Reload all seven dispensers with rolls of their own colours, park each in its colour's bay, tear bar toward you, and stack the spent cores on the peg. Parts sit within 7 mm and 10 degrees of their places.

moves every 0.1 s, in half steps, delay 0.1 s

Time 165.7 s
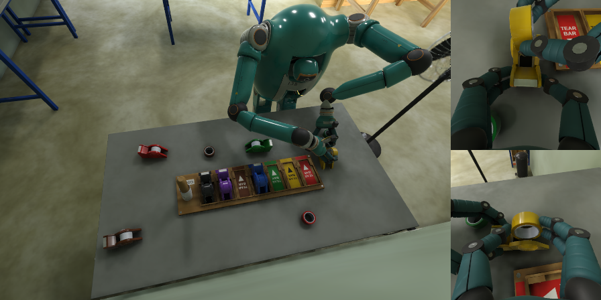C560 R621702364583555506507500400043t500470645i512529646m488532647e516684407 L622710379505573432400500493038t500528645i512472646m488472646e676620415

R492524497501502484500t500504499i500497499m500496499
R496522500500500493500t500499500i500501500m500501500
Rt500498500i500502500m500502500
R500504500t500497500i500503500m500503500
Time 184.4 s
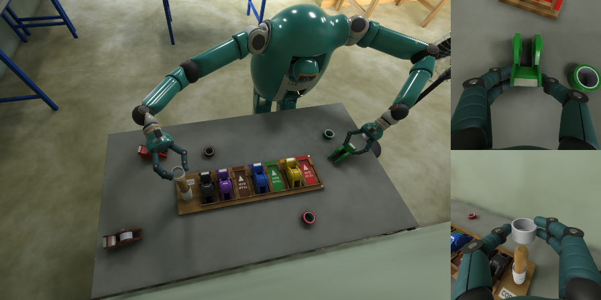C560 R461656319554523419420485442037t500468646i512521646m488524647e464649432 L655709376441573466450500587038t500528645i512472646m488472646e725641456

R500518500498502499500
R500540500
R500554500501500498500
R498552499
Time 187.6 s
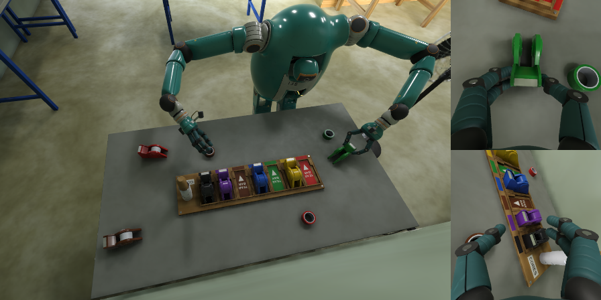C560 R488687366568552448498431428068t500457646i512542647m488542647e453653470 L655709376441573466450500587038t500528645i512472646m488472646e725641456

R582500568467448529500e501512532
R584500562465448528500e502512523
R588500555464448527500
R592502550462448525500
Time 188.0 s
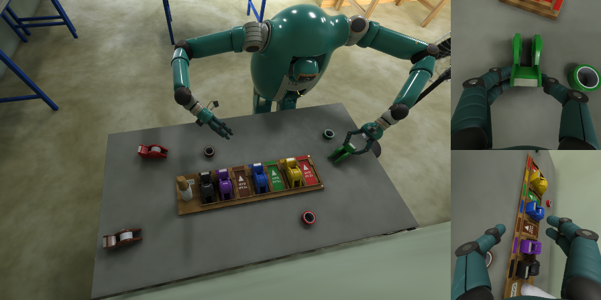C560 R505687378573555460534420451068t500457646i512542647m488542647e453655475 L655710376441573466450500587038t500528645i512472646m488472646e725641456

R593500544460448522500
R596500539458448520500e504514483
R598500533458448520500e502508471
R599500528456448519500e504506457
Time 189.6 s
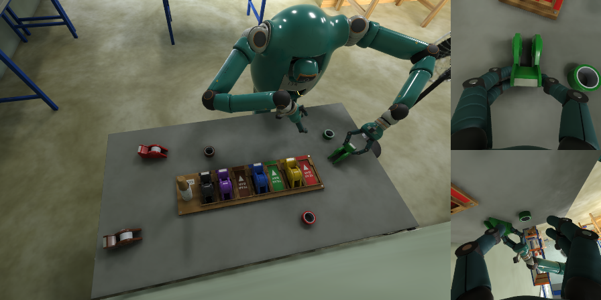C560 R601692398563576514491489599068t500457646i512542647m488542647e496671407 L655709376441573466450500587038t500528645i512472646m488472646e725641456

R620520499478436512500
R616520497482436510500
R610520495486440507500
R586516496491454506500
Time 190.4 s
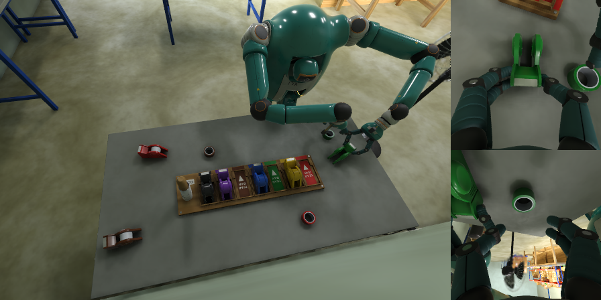C560 R634699398539585535434500575068t500457646i512542647m488542647e540665394 L655709376441573466450500587038t500528645i512472646m488472646e725641456

hold
R501520498
R506542499
R507558500
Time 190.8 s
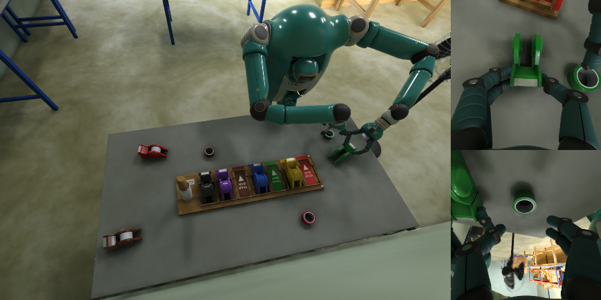C560 R634703398540585535434500575068t500457646i512542647m488542647e540667395 L655709376441573466450500587038t500528645i512472646m488472646e725641456

R507564500t500504500i500496500m500496500
R508556503t500512500i500488500m500488500
R503544502t500512500i500488500m500488500
R502524501t500508500i500493500m500493500
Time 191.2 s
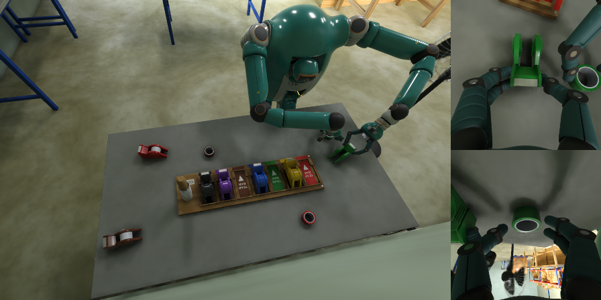C560 R635715398540585535434500575051t500466646i512533647m488533647e541672398 L655709376441573466450500587038t500528645i512472646m488472646e725641456

Rt500507498i500494499m500494499
Rt500515495i500489497m500488497
Rt500524492i500482495m500481495
R500496500 L500500500
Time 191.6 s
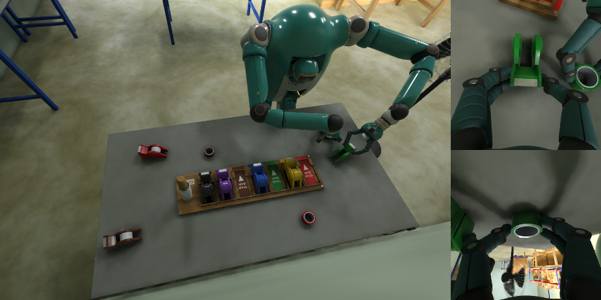C560 R635716398540585535434500575045t500469645i512531646m488532646e541673398 L655709376441573466450500587038t500528645i512472646m488472646e725641456

R500478500t500523493i500482496m500480495 L500488500
R501456503494498498500 L498472499
R497432515478490493500t500522494 L499464497
R494418527461480491500t500521494i500483496m500482496 L500472500
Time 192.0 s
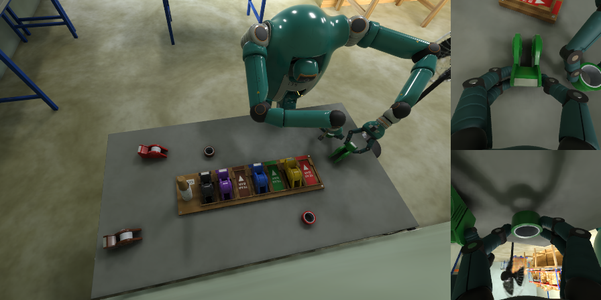C560 R635707400541586530432507573044t500469645i512530646m488531646e539669396 L654705376441573466450500587038t500528645i512472646m488472646e725638457

R491412539442470491500 L500496500500498500500
R490416541428462489500i500484496 L498520499
R494430524421456494500t500520494m500483496 L499534502
R498452499419456500500 L499532502
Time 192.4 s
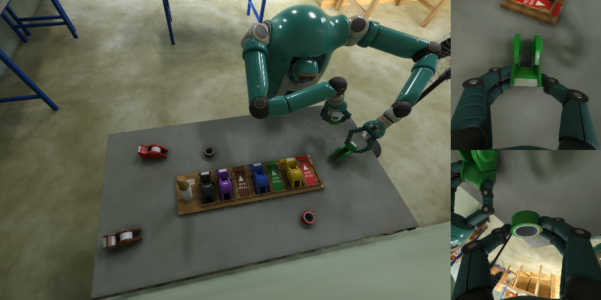C560 R634691406543590500420539545044t500469645i512530646m488531646e538659392 L654706376441573466449500586038t500528645i512472646m488472646e725639457

R506478466419458504500 L500520500
R513500437420462510500
R514516416421464515500
R517524404419466522500e514462497
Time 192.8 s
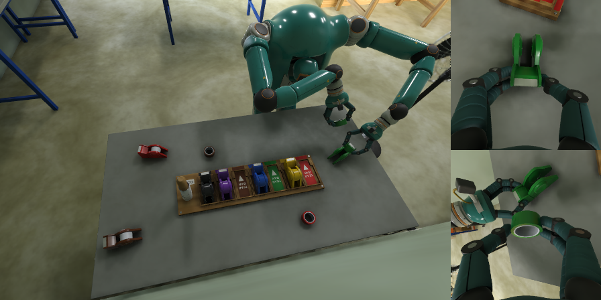C560 R636687393545577456411543484044t500469645i512530646m488531646e541644389 L654709376441573465449500586038t500528645i512472646m488472646e725641456

R518528402420470524500e533432497
R518526409424476525500e553412503
R512522427440482523500e558424509
R508512451460490517500e544458509
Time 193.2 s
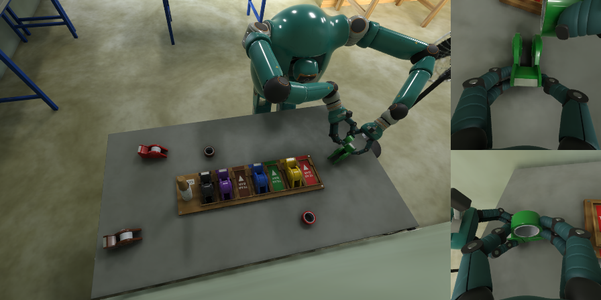C560 R639692375545555430412511453044t500469645i512530646m488531646e548633389 L654709376441573465449500586038t500528645i512472646m488472646e725641456

R503508473480496509500e523488505
hold
hold
hold
R503508499513500509500e511466505
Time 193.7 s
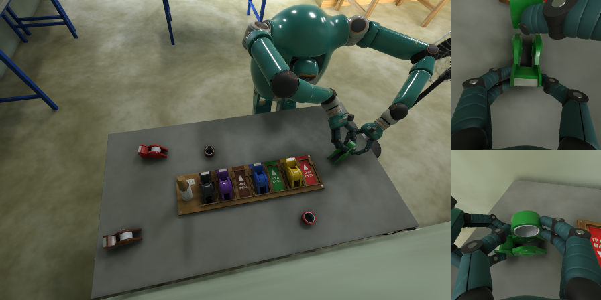C560 R640693370544548424414500449044t500469645i512530646m488531646e553627390 L654709376441573465449500586038t500528645i512472646m488472646e725641456

R503514499529500519500e522432514
R503514499535500520500e527420520
R504514500531498518500e528430523
R502520501521498511500e525462516
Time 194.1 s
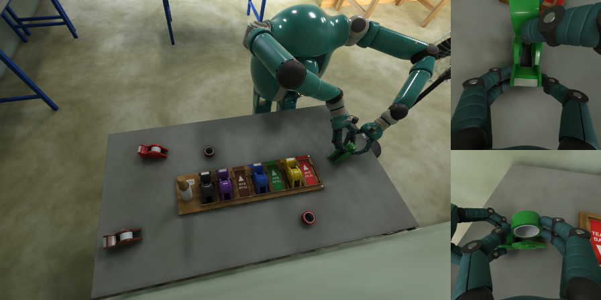C560 R640695369539564434414499449044t500469645i512530646m488531646e557616393 L654709376441573465449500586038t500528645i512472646m488472646e725641456

R501518498e518486509 Lt500477493i500520493m500520494
R503516492e516498505
R508508488e515498507
R504508493495500497500e511506502
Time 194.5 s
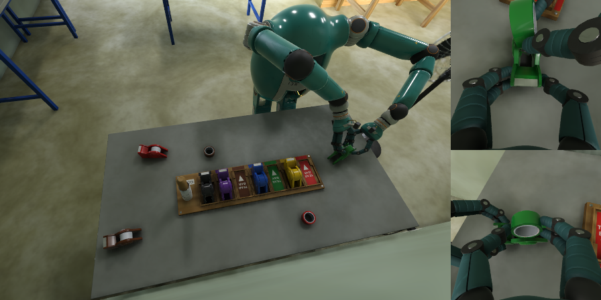C560 R640700369536572440414500449044t500469645i512530646m488531646e562611396 L654710376441573465449500586038t500528645i512473646m488473646e725641456

R498512499489500495500
R495518504482500491500
R496514507475500486500
R493518510475500484500
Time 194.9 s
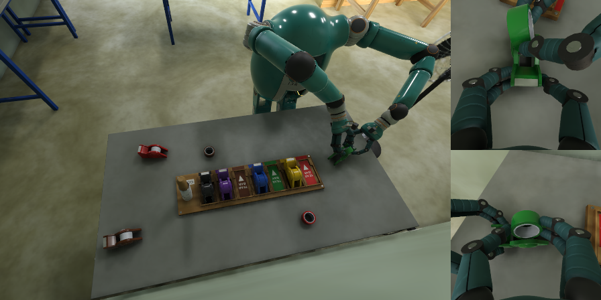C560 R641702369538565435414499448044t500469645i512530646m488531646e563614395 L654709376441573465449500586038t500528645i512473646m488473646e725641456

R493520510477500485500t500515496i500489497m500487497
R496522507485500490500t500505499i500496499m500496499
R498520503t500499500i500501500m500501500
R499512502t500498500i500502500m500502500
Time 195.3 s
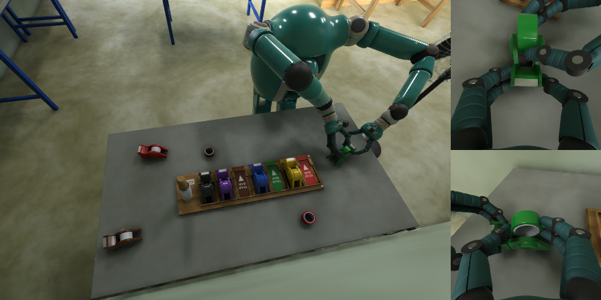C560 R640705370545550426414500448046t500469645i512531646m488532646e565623394 L654710376441573465449500586038t500528645i512473646m488473646e725641456

Rt500497500i500503500m500503500
hold
hold
Ri500501500
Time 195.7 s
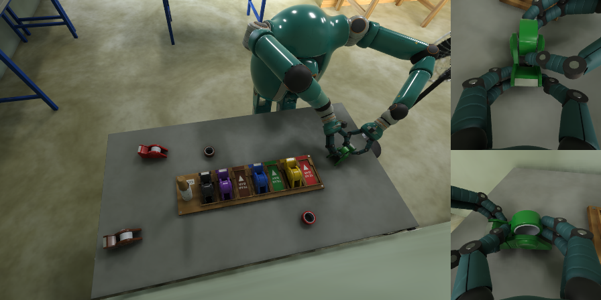C560 R639706371545550426414500448052t500466645i512534646m488535646e565624394 L654709376441573465449500586038t500528645i512473646m488473646e725641456

Rt500499500
R501496498
R502480494i500501500
R500468493t500504500i500496500m500494500
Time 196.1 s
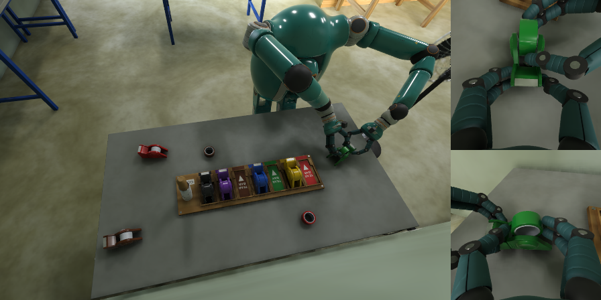C560 R640704370545550426414500449053t500465645i512534646m488535646e564622394 L654709376441573465449500586038t500528645i512473646m488473646e725641456

R497464493t500509500i500490500m500490500
R495472497t500505500i500496500m500496500
Rt500500501m500499500
R500502500t500501500i500499500m500499500
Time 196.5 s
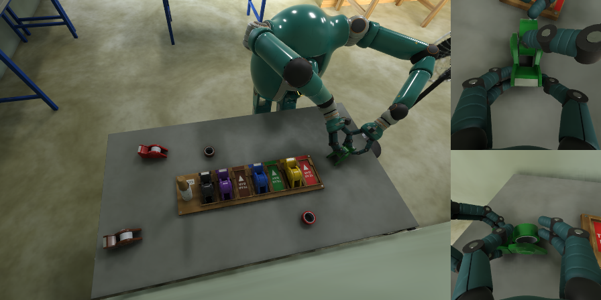C560 R639699369545550426414500448041t500471645i512528646m488529646e562618394 L654709376441573465449500586038t500528645i512473646m488473646e725641456

R501512498t500511497i500492498m500491498
R501518498t500505500i500496500m500495500
R500518500t500507498i500495499m500495499
R500518500t500508498i500494499m500492498
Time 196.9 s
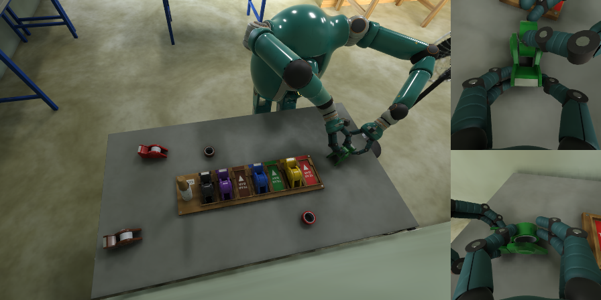C560 R639702369545550426414500448031t500477644i512524646m488525646e563620394 L654709376441573465449500586038t500528645i512473646m488473646e725641456

R500518500t500501499i500499500m500498499
R500520500t500498501i500502501m500501500
R501516498t500494502
R500510500t500494502i500503501
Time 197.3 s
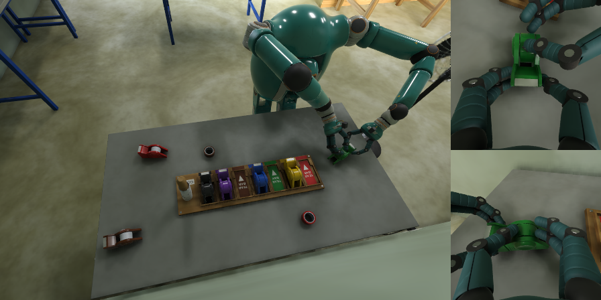C560 R639705369545550426414500448029t500477644i512523646m488524646e564623394 L654709376441573465449500586038t500528645i512473646m488473646e725641456

R500506500t500496501i500502500m500502501
hold
Ri500501500
hold
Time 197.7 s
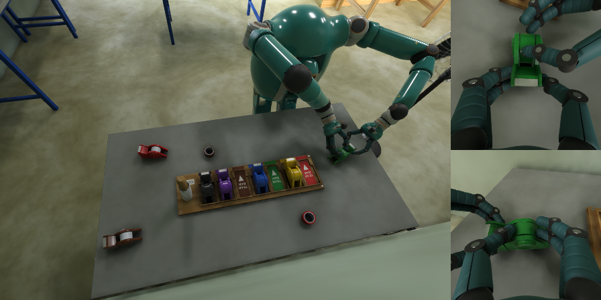C560 R639706369545550426414500448035t500474645i512525646m488526646e564624394 L654709376441573465449500586038t500528645i512473646m488473646e725641456

R499494502
R494476506
R487454506502496494500
R480432494506488480500t500499500i500501500
